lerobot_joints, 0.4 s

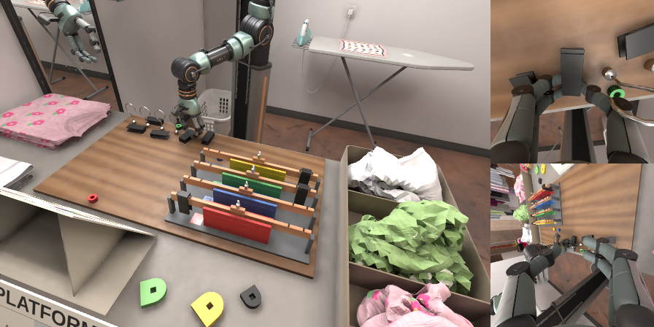R joints 44 -8 52 41 -98 77, 597 4 1116, -14 71 -69, 35 -61 -71, 32, tips 0 -25 145, 12 24 147, -12 24 146. L joints -2 -5 83 -5 -80 106, 397 204 849, 0 0 -100, 27 -96 0, 17, tips 0 17 144, 12 -18 146, -12 -16 146. Torso joints 937. Base. Camera 833 913 1397, -56 -53 -64, -73 69 6
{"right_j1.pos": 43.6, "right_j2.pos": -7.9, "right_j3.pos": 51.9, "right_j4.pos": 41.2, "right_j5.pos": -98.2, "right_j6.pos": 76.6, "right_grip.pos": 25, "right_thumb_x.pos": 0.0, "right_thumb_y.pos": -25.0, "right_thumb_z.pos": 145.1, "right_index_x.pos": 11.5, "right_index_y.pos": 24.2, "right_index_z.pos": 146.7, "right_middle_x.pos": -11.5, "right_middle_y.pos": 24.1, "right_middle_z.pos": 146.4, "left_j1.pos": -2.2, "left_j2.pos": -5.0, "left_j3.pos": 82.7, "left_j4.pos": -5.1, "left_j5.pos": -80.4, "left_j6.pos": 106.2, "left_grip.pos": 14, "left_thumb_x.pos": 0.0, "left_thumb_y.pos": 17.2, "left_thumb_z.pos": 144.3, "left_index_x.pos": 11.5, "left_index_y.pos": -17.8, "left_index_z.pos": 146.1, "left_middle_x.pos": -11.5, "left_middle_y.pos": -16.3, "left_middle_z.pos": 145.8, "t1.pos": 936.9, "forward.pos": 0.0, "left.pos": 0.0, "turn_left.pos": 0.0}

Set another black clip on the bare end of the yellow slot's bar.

{"right_j1.pos": 43.1, "right_j2.pos": -7.9, "right_j3.pos": 52.9, "right_j4.pos": 41.2, "right_j5.pos": -98.3, "right_j6.pos": 77.2, "right_grip.pos": 26, "right_thumb_x.pos": 0.0, "right_thumb_y.pos": -25.1, "right_thumb_z.pos": 145.1, "right_index_x.pos": 11.5, "right_index_y.pos": 24.3, "right_index_z.pos": 146.6, "right_middle_x.pos": -11.5, "right_middle_y.pos": 24.2, "right_middle_z.pos": 146.3, "left_j1.pos": -3.7, "left_j2.pos": -6.2, "left_j3.pos": 94.5, "left_j4.pos": -5.7, "left_j5.pos": -90.3, "left_j6.pos": 104.3, "left_grip.pos": 2, "left_thumb_x.pos": 0.0, "left_thumb_y.pos": -4.6, "left_thumb_z.pos": 134.4, "left_index_x.pos": 11.5, "left_index_y.pos": 0.2, "left_index_z.pos": 139.1, "left_middle_x.pos": -11.5, "left_middle_y.pos": 0.7, "left_middle_z.pos": 139.5, "t1.pos": 937.0, "forward.pos": 0.0, "left.pos": 0.0, "turn_left.pos": 0.0}
